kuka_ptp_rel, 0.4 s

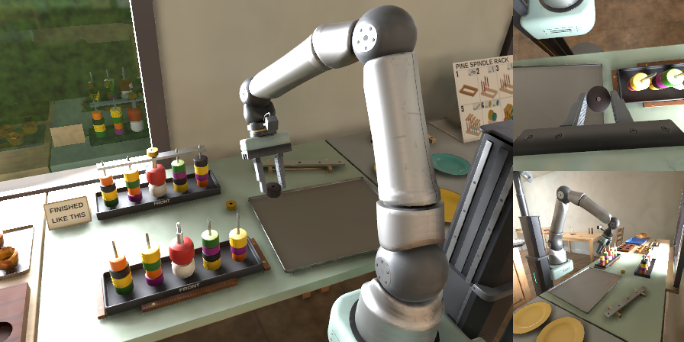R joints 97 23 24 106 -1 82 18, 137 -364 176, -1 50 -87, 100 0 -1, 38. Torso joints 469. Base. Camera 467 358 718, -31 -79 -53, -93 36 1

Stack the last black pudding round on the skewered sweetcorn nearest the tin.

PTP_REL {A1 -6.43, A2 -0.97, A3 4.33, A4 -0.32, A5 3.99, A6 -0.11, A7 9.27}
GRIP(37.2)
SET_torso({t1 1.0})
